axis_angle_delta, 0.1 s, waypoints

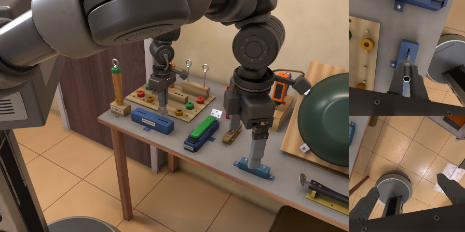R 543 -325 369, 0 0 -100, 0 -100 0, 110. L 442 236 120, 0 0 -100, -67 -75 0, 12. Base. Camera 337 -793 771, 12 81 -57, 99 -15 0

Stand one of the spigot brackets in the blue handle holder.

right position: 0.0 0.0 0.0
left position: -0.1 0.1 -2.5; rotation: -0.49 0.45 0.74 0.2; gripper: 0.7
base: 0.0 0.0 0.0
